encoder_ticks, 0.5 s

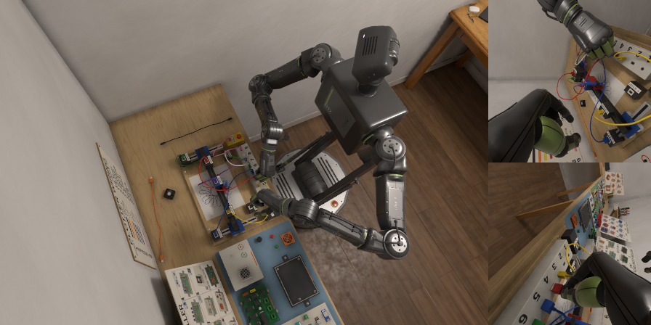R joints 43 23 -62 117 33 -69 -27, 438 35 80, 58 -4 -81, 0 100 -5, 0, tips 15 41 126, 17 51 125, 6 44 70, -10 41 61, -21 39 56. L joints 79 63 -72 112 89 -46 -57, 530 191 235, 67 0 -74, 0 100 0, 10, tips 15 -29 124, 15 -65 126, 7 -44 75, -10 -40 66, -21 -39 60. Torso joints 459. Base. Camera 728 442 1424, -18 -34 -92, -91 41 3
2540,2307,1343,3382,2420,1266,1738,0,15,41,126,17,51,125,6,44,70,-10,41,61,-21,39,56,2948,2766,1232,3318,3064,1524,1399,10,15,-29,124,15,-65,126,7,-44,75,-10,-40,66,-21,-39,60,459,0,0,2048

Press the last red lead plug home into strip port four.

2521,2320,1340,3381,2404,1289,1737,0,16,54,122,19,39,121,6,44,64,-10,42,57,-21,41,52,2948,2765,1232,3316,3064,1523,1399,11,15,-29,124,15,-65,126,7,-44,75,-10,-40,66,-21,-39,60,459,0,0,2048
